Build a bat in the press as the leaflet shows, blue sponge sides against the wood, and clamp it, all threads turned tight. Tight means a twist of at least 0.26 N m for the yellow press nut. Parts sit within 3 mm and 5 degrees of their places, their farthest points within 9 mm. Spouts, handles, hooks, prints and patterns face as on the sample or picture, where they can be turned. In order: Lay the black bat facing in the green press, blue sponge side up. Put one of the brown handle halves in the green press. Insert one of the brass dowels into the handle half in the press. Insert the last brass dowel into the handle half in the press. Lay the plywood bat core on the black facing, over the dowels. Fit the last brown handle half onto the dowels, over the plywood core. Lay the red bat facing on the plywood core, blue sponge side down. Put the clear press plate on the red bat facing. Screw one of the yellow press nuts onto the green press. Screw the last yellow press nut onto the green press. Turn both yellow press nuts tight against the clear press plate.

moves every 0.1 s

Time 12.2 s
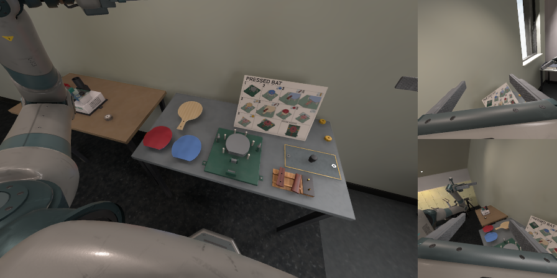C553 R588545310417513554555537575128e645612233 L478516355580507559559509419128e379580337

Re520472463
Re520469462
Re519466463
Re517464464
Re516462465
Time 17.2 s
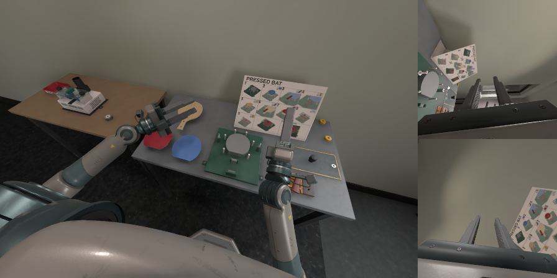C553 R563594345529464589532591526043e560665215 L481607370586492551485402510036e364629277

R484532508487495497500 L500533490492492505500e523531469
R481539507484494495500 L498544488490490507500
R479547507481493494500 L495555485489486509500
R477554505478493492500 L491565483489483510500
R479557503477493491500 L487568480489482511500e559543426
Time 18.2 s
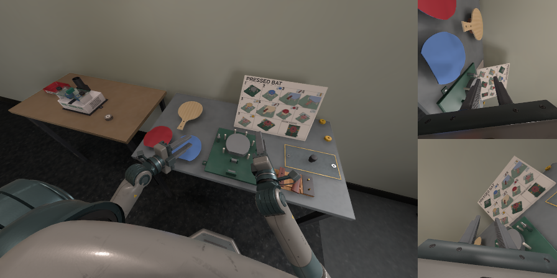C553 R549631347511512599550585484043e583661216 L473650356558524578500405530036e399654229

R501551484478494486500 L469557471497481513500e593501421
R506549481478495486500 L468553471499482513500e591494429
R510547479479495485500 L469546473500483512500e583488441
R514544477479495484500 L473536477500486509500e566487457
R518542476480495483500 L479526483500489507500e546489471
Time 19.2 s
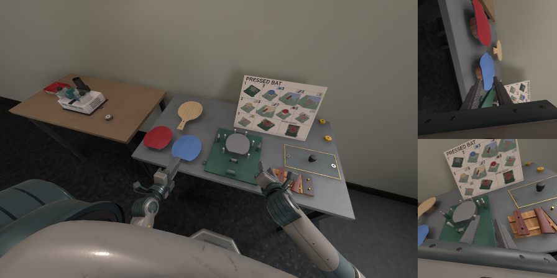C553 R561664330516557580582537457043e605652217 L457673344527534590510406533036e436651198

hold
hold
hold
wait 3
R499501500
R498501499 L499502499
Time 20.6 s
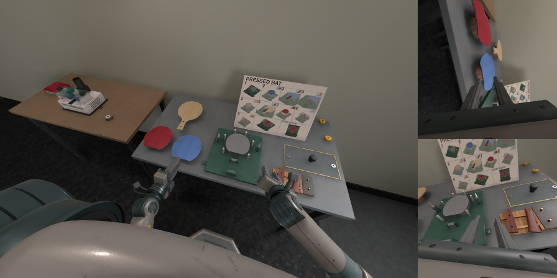C553 R565667327519562576585528456043e608650217 L457673344527534590510406533036e436651198

R538514478488496484500
R541514477487496483500
R536510480489497485500
R527507485492498489500
R516504491495499493500
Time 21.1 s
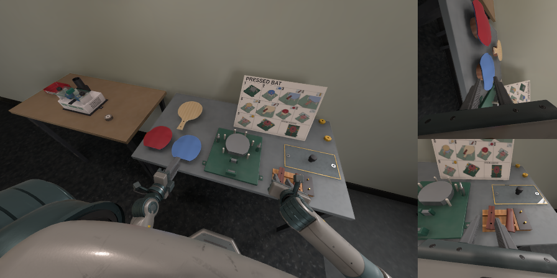C553 R579672319529568568591504458043e618643215 L457673344527534590510406533036e436651198

hold
hold
hold
hold
hold
L501499501501500499500
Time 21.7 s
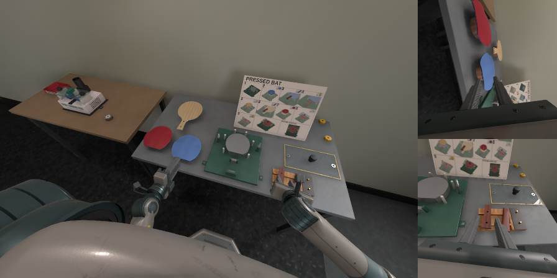C553 R581672318531568566591500458043e620642215 L457673344527534590510406533036e436651198

L505495504503501498500
L512489508505502495500
L520482513507504492500
L528474518510505489500
L534466522512506486500
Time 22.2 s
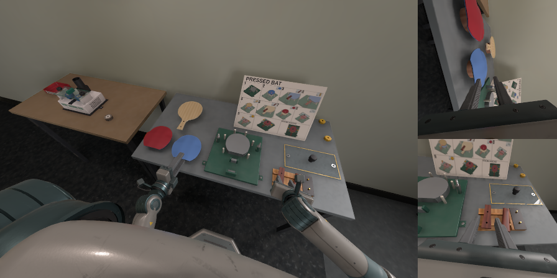C553 R581672318531568566591500458043e620642215 L464667348533524591502403525036e434652202

L539460523514507483500
L541455524514507479500
L542453522514508477500
L540452521513508475500
L537456519511507473500
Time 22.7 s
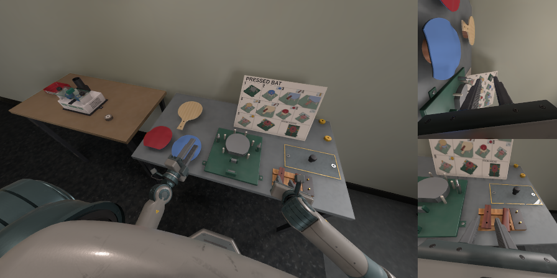C553 R581672318531568566591500458043e620642215 L480649357545496589476403508036e424657215

L532462519508507472500
L525471519504506472500e459505561
L518481520501504474500e457501564
L512491520498503477500e457497565
L509498517496501483500e457492566
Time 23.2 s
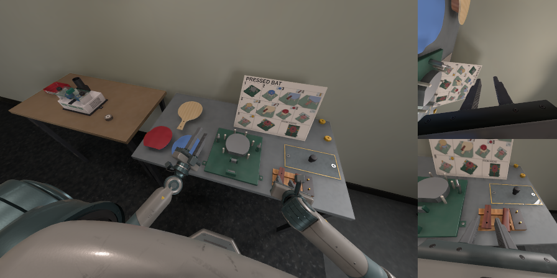C553 R581672318531568566591500458043e620642215 L490639365545476586443418506036e407659239

L508502509496501489500e458487563
L510502499496500497500e459483558
L510503488497501503500e459479553
L508506481497501508500e460476550
L503514478496500512500e460473548
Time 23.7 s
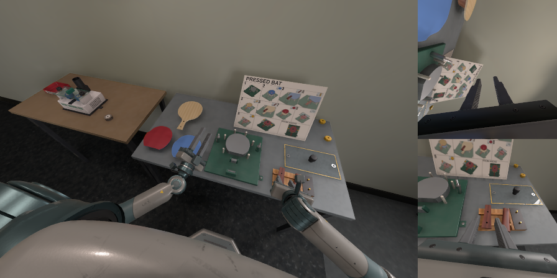C553 R581672318531568566591500458043e620642215 L494640363545479587442419511036e391653262

L495522477495499515500e461470545
L487530478494498518500e462467542
L479536478492498520500e463465539
L472539479491497522500e465464535
L465541480491496523500e467464531
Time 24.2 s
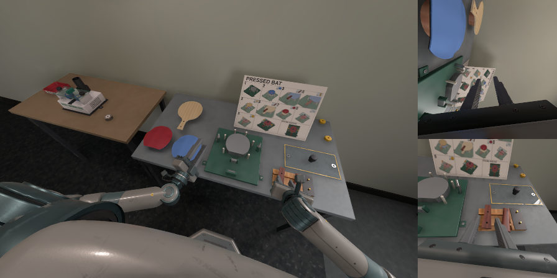C553 R581672318531568566591500458043e620642214 L488652355545499589463409517036e377641277

L459542480491496524500e470464527
L455541481491496525500e472465524
L453538482492495524500e475467520
L453533483492495523500e479470517
L456529484493496520500e482473513
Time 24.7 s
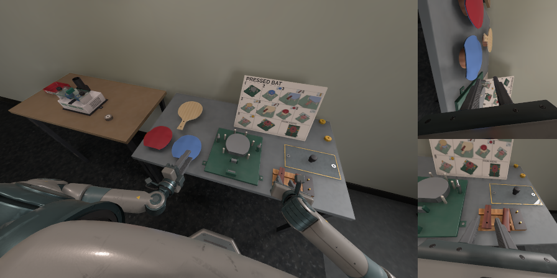C553 R582672318531568566591500458043e620642214 L470666348536522591492404527036e366628286

L460524486494496518500e484477511
L465519488495497515500e487481508
L472514491496497512500e490485506
L480510493497498509500e493489504
L488506496e496493503
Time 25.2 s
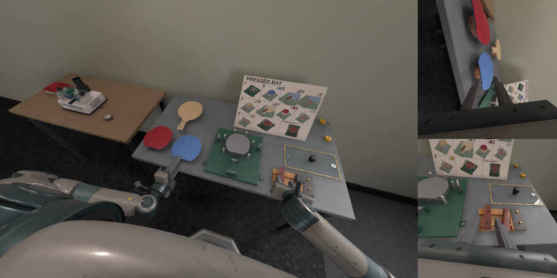C553 R582672318531568566591500458043e620642214 L458673344528534590509406532036e361621289

hold
hold
hold
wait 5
L501506501
L502512505
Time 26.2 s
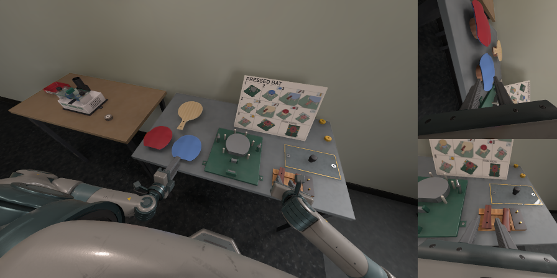C553 R582672318531568566591500458043e620642215 L458674344527534590510406533036e361620290

L504520512
L506525519
L507522524
L507515525
L507504522
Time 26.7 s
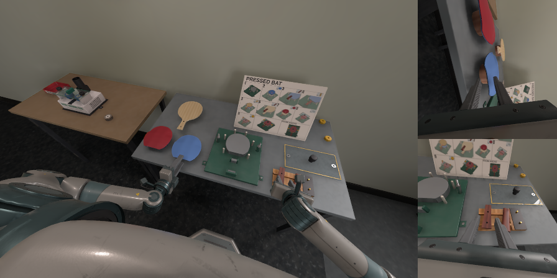C553 R582672318531568566591500458043e620642214 L460681352527534590510406533036e365623291

L505497517
L504491511
L502488505
L500490501
hold
